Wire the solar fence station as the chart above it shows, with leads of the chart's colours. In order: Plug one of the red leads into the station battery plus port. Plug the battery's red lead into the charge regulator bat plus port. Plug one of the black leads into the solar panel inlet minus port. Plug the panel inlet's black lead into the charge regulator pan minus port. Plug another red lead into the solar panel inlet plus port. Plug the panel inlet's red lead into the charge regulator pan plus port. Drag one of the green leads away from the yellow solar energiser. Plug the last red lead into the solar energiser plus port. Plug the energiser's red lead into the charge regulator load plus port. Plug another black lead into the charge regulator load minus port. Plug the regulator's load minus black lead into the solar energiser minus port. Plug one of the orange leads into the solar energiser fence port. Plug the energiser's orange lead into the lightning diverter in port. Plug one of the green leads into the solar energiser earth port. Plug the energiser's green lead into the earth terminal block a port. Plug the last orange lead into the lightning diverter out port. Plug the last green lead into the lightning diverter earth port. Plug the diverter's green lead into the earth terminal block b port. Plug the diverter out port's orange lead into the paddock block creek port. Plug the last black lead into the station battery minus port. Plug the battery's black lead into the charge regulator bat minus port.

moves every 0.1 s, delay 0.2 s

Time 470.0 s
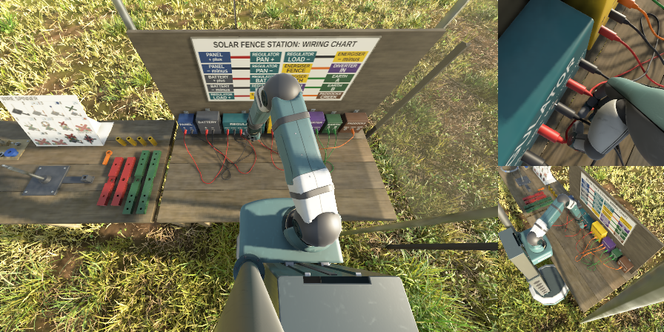C564 R500709400436571529574567499001t518534607i519557608m506543574e524577337 E500564

R499499508t500503500
R499499510t501507495i502490494m500500499
R499499511t503515489i504481488m500500497
R499498512500500500500t504521484i505476481
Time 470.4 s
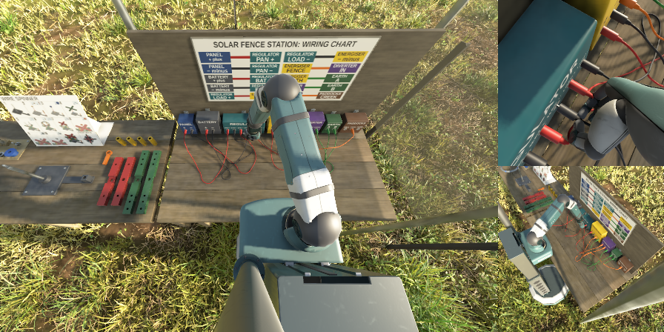C564 R500709401436571529574567499000t517537607i519556609m506543574e524578338 E500564

R498497514i504477482m500500497
R497497513t504519488m500500497
Rm500500497
Rm500500497
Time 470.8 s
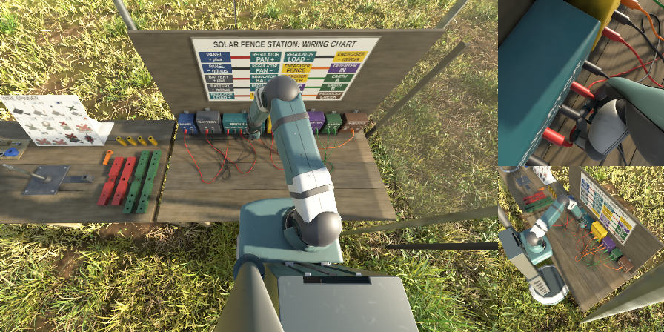C564 R500709403436572528574567497000t516539604i519554608m507543571e525579339 E500564

hold
R498498510t505519487m500500497
R499498504
R500498498502498500500m500500497
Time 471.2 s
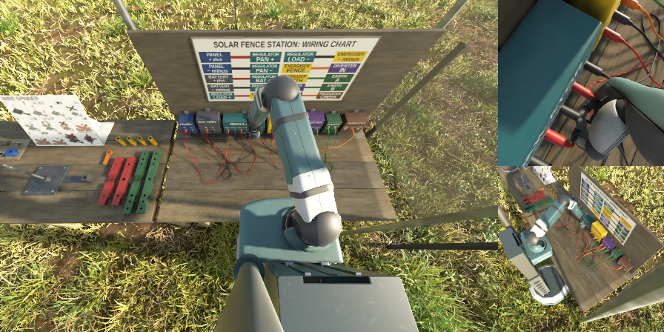C564 R500709403437572529574567497000t516539604i519554608m507544568e525580339 E500564

R500499498503500501500
R500499499505503502500
R500498500506505503500t503520486i505477482m500501498
R500498500507505504500
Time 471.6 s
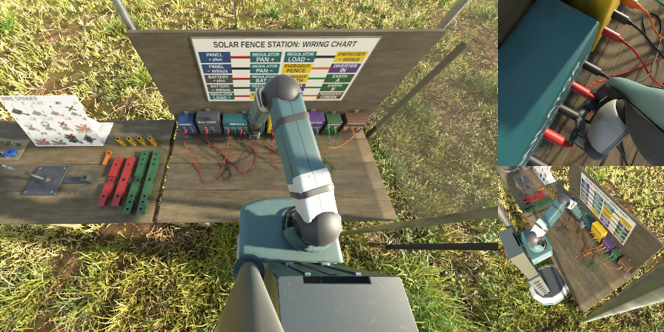C564 R500709402436570531574568498000t518539604i519553608m507544564e525578337 E500564

R500498500507506504500
R500497500506505504500
R499497503504503503500
R499497505
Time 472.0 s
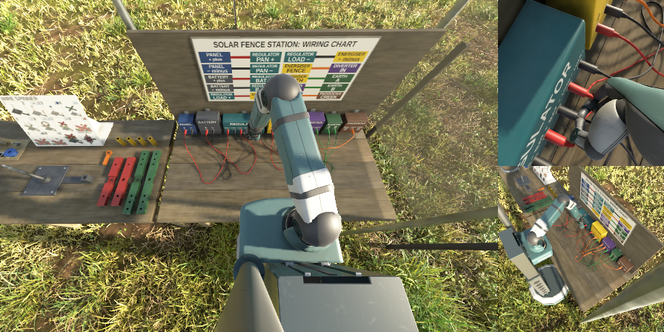C564 R500709402435564542570572499000t517539605i519554609m507545563e524578337 E500564

R499497508
R499497511501500500500
R498497512
R498496513
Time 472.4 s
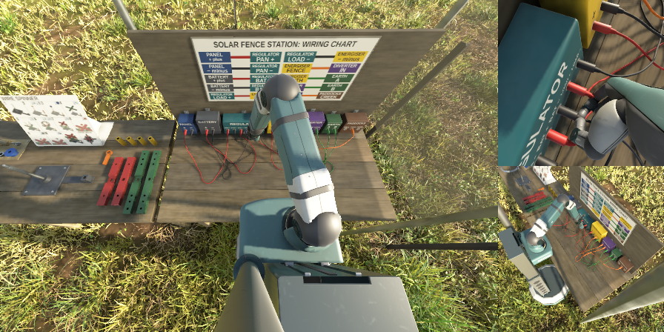C564 R500708403435561546568573499000t517539604i519554609m507545562e524578338 E500564

R498496513
R497496513
hold
hold
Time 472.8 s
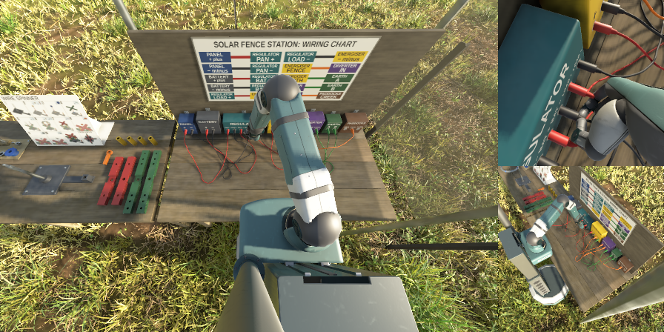C564 R500708404436561546568573498000t516540604i519554609m507545562e524578338 E500564

R499497506t505520488i506476481
R500497500t504513494i504484487m500500503
R500497499t502498500i501501496m500499506
R501497500t500487502i498514499m500497508
R504494497t500485503i498515499m500500508
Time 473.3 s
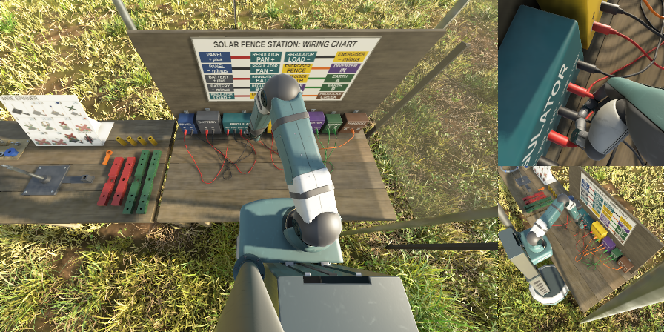C564 R500708403436560547568574498000t517539605i519554609m507544563e525578337 E500564

R507490493500500500500t500486503i498514499m499501506
R510482489499501500500t500494500i499509499
R513473487t500499499
R524465484501499498500
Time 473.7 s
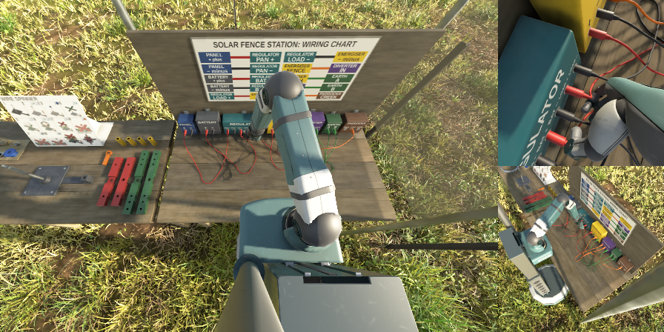C564 R502705401436560547568574499019t517524608i517571607m506544573e525575336 E500564

R535464482502497496500i500498500
R546469480502498496500i500496501
R553476478502500496500
R557481476501502496500
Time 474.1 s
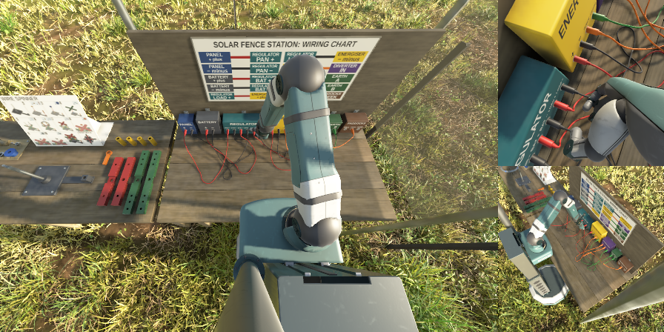C564 R511693395437561547570572500020t517524606i516574607m506544574e531562329 E500564

R559484476501503495500i500499500
R560486476501504495500
R561487476501505496500
R561488475501506496500
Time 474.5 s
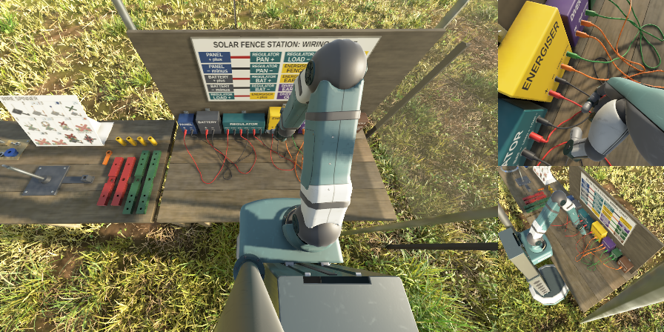C564 R536683384442564551575567500018t517524606i517570608m506544574e543551321 E500564

R562489476501507496500
R562490476500508496500
R563491475500508495500
R563491475499508495500
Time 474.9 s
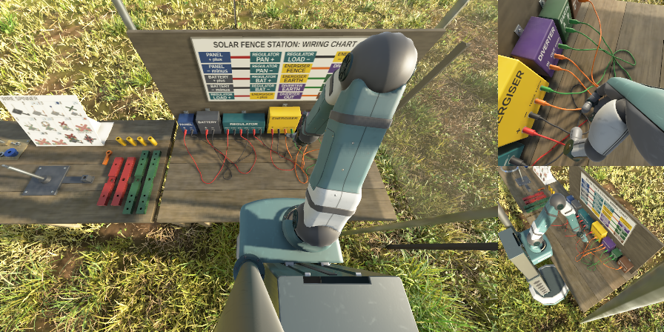C564 R561678374451567556578562494018t517524606i517570608m506544574e555545313 E500564

R563491475499509495500
R563491474499509495500
R564492474499509495500
R564492474498509495500
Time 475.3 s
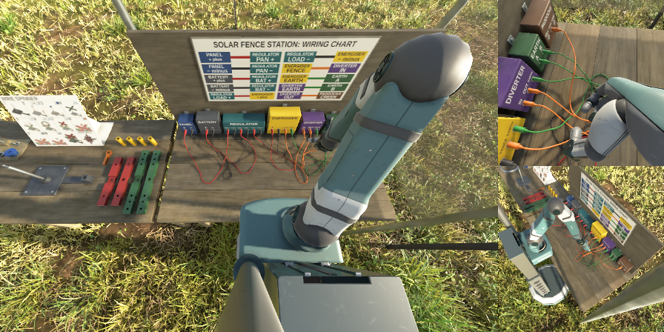C564 R586675364463570561581557484018t517524606i517570608m506544574e565542305 E500564

R564493473498508495500
R563493473498507495500
R563493472497507495500
R563493471497506495500
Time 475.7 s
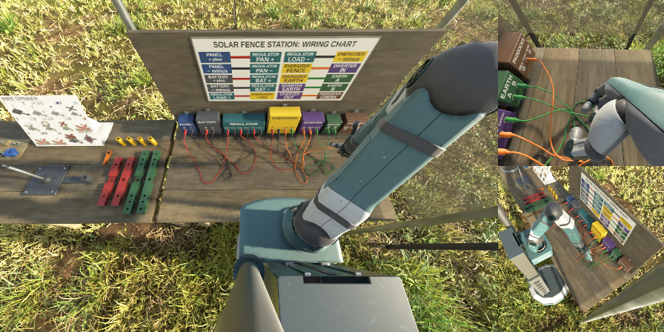C564 R611671353474573563582551474018t517524606i517570608m506544574e573540297 E500564

R562494471496504495500
R552495473496502495500
R540497476496500496500
R523498484
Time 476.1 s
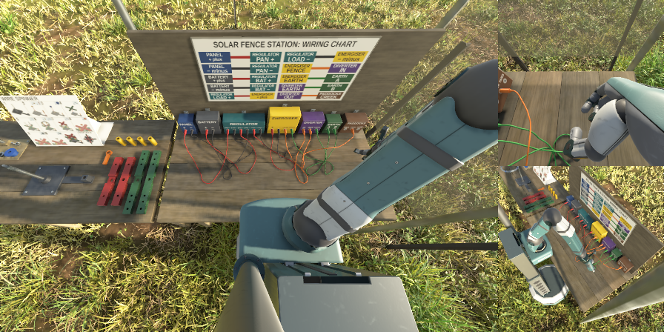C564 R635669342483578561583544466018t517524606i517570608m506544574e581541291 E500564

hold
R503500498500500499500
hold
hold
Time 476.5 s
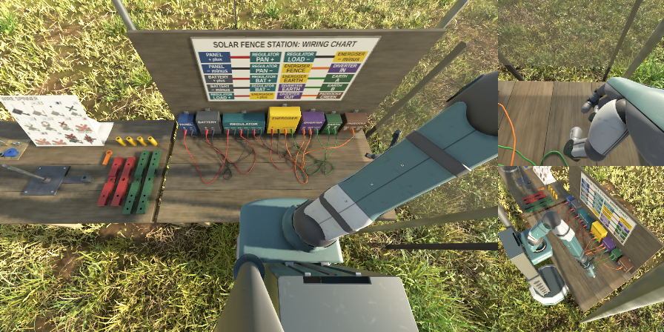C564 R643668337486580558584541465018t517524606i517570608m506544574e585541288 E500564

hold
hold
hold
hold
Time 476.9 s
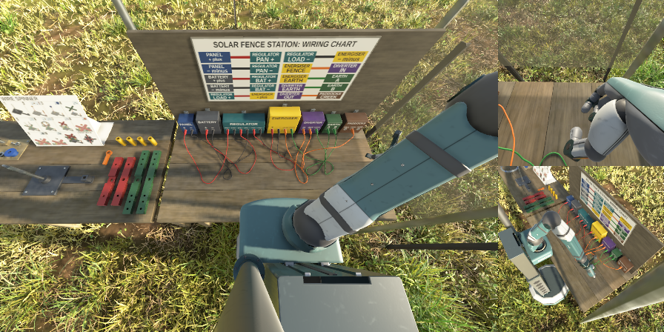C564 R643668337486580558585540465018t517524606i517570608m506544574e585542288 E500564

hold
hold
hold
hold
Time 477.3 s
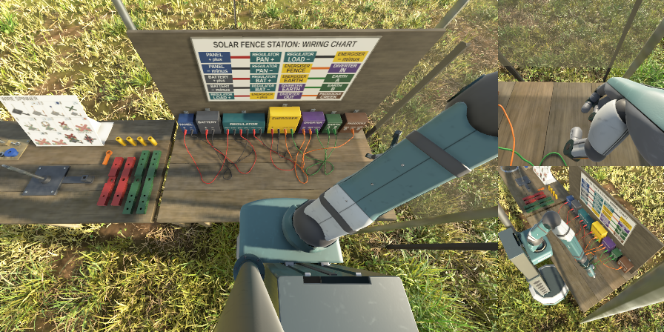C564 R643668337486580558585540465018t517524606i517570608m506544574e585542288 E500564

done
